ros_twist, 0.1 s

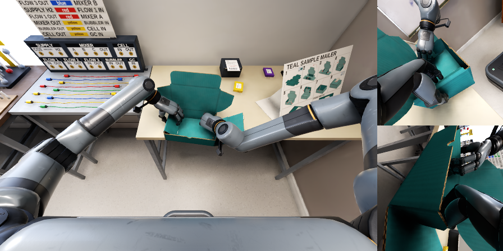R 549 -112 894, 60 -34 -72, 50 87 1, 0, tips 17 34 123, 23 47 124, 6 48 124, -13 49 121. L 546 82 910, -1 -4 -100, 12 99 -4, 40, tips 17 -21 123, 26 -77 125, 6 -78 124, -15 -75 121. Base. Head 0 55. Camera 121 0 1482, 57 0 -82, 0 -100 0

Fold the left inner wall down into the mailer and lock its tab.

right_twist: {linear: {x: 0.000, y: 0.000, z: 0.000}, angular: {x: 0.00, y: 0.00, z: 0.00}}
right_gripper: {position: 0.000}
right_thumb: {thumb_x: 0.000, thumb_y: 0.000, thumb_z: 0.000}
right_index: {index_x: 0.000, index_y: 0.000, index_z: 0.000}
right_middle: {middle_x: 0.000, middle_y: 0.000, middle_z: 0.000}
right_ring: {ring_x: 0.000, ring_y: 0.000, ring_z: 0.000}
left_twist: {linear: {x: -0.007, y: 0.013, z: -0.028}, angular: {x: 0.09, y: -0.12, z: -0.08}}
left_gripper: {position: 0.033}
left_thumb: {thumb_x: 0.000, thumb_y: -0.009, thumb_z: 0.000}
left_index: {index_x: 0.000, index_y: 0.000, index_z: 0.000}
left_middle: {middle_x: 0.000, middle_y: 0.000, middle_z: 0.000}
left_ring: {ring_x: 0.001, ring_y: 0.022, ring_z: 0.000}
cmd_vel: {linear: {x: 0.000, y: 0.000}, angular: {z: 0.00}}
head: {pan: 0.00, tilt: 0.00}
